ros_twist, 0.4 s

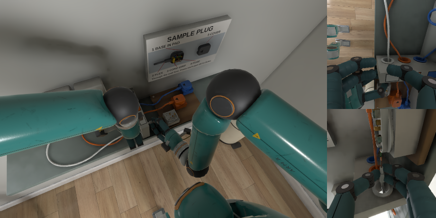R 459 8 45, 92 30 -25, -27 0 -96, 2, tips 0 -10 144, 12 8 146, -12 10 146. L 418 103 129, 16 -1 -99, 99 6 16, 16, tips 0 17 129, 12 -16 131, -12 -16 130. Base. Camera 212 94 633, 43 -21 -88, -35 -93 5

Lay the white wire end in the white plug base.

right_twist: {linear: {x: 0.000, y: 0.000, z: 0.000}, angular: {x: 0.00, y: 0.00, z: 0.00}}
right_gripper: {position: 0.000}
right_thumb: {thumb_x: 0.000, thumb_y: 0.000, thumb_z: 0.000}
right_index: {index_x: 0.000, index_y: 0.000, index_z: 0.000}
right_middle: {middle_x: 0.000, middle_y: 0.000, middle_z: 0.000}
left_twist: {linear: {x: 0.000, y: 0.001, z: 0.001}, angular: {x: 0.01, y: -0.01, z: 0.00}}
left_gripper: {position: 0.018}
left_thumb: {thumb_x: 0.000, thumb_y: 0.005, thumb_z: 0.005}
left_index: {index_x: 0.000, index_y: -0.005, index_z: 0.005}
left_middle: {middle_x: 0.000, middle_y: -0.005, middle_z: 0.005}
cmd_vel: {linear: {x: 0.000, y: 0.000}, angular: {z: 0.000}}
